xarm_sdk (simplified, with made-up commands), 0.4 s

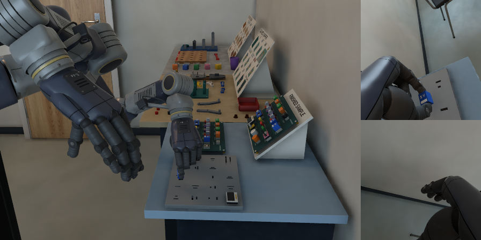R 370 -291 1098, 0 0 -100, 94 -34 0, 96, tips 15 -12 123, 21 106 124, 4 106 125, -13 107 122, -28 104 102. L 442 70 866, 1 -4 -100, -25 97 -5, 7, tips 15 -31 124, 16 -60 125, 6 -44 67, -10 -40 59, -21 -40 53. Base. Camera 546 -759 1355, -11 92 -38, 99 11 -3
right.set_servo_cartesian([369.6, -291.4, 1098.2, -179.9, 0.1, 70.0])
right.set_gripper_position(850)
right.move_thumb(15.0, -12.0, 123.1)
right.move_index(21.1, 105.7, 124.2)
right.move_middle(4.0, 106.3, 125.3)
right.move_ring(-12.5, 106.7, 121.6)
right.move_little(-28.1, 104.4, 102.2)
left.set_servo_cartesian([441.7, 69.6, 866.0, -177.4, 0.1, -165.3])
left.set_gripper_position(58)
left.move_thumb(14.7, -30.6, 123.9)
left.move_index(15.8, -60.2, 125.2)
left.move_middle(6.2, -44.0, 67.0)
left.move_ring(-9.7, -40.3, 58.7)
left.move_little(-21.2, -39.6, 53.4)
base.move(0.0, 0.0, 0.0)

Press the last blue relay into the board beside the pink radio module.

right.set_servo_cartesian([369.4, -290.9, 1098.4, -179.9, 0.1, 70.0])
left.set_servo_cartesian([463.0, 163.0, 875.7, -177.2, -0.1, -136.9])
left.set_gripper_position(0)
left.move_thumb(16.7, -44.6, 119.9)
left.move_index(17.9, -46.5, 120.4)
left.move_middle(6.3, -44.0, 63.0)
left.move_ring(-9.7, -41.9, 55.8)
left.move_little(-21.2, -40.6, 51.4)
